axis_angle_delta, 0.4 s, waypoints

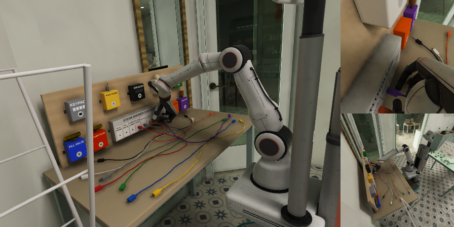R 744 -40 44, 43 34 -84, 2 -93 -37, 8, tips 21 46 153, 29 89 157, 9 62 95, -14 58 83, -31 57 76. Base. Camera -161 821 485, 65 -70 -30, -75 -65 -10

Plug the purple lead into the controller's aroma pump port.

position: -0.8 0.1 -0.2; rotation: 0.97 0.24 -0.01 3.9; gripper: 1.0; thumb: 0.2 -0.2 0.1; index: -0.4 0.0 0.0; middle: 0.0 0.0 1.0; ring: 0.0 -0.1 0.9; little: 0.0 -0.1 0.6
base: 0.0 0.0 0.0
